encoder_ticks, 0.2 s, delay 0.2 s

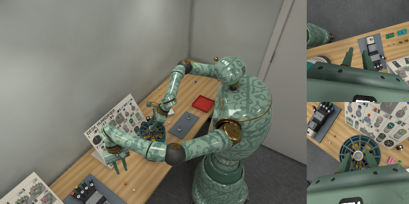R joints 113 -9 -95 84 -129 87 46, 478 171 276, 46 22 -86, 44 -90 1, 42. L joints 123 49 -115 59 146 -139 11, 519 502 320, -22 26 -94, 74 67 1, 28. Torso joints 323. Base. Camera 169 930 1251, 25 -67 -69, -95 -30 -6
3329,1941,962,3000,580,3033,2572,42,3449,2602,739,2723,3715,464,2171,28,323,0,0,2048

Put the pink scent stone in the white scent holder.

3335,2012,967,3010,604,3021,2513,42,3449,2601,738,2723,3715,463,2171,28,323,0,0,2048
